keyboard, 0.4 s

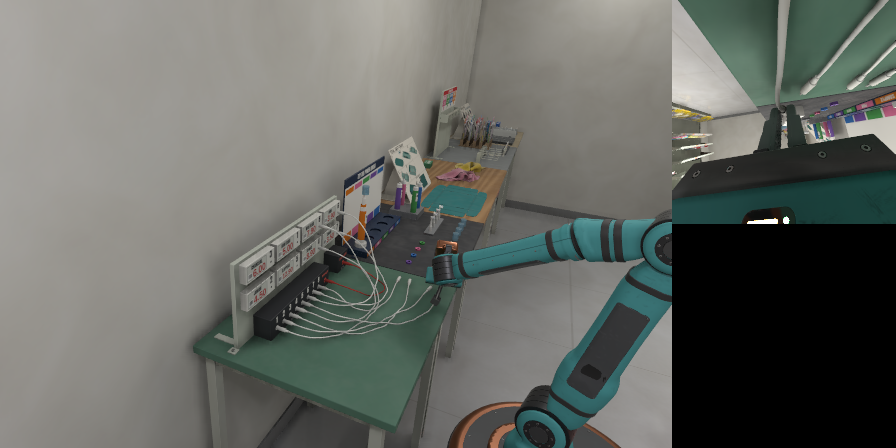R 393 757 1302, 18 63 76, -97 0 23, 9. Base. Camera 795, 2 39 92, 100 -5 0

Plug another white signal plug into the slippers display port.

> a35 r52 s58 k5 q12 j1 x9
